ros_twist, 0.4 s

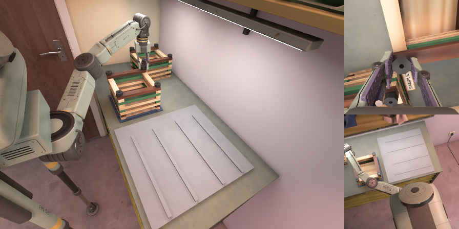R 698 425 191, 0 0 -100, -98 21 0, 32. Base. Camera 357 -448 674, 41 59 -69, 87 -49 10

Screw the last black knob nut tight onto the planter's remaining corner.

twist: {linear: {x: 0.000, y: 0.000, z: 0.000}, angular: {x: 0.00, y: 0.00, z: -1.50}}
gripper: {position: 0.043}
cmd_vel: {linear: {x: 0.000, y: 0.000}, angular: {z: 0.000}}
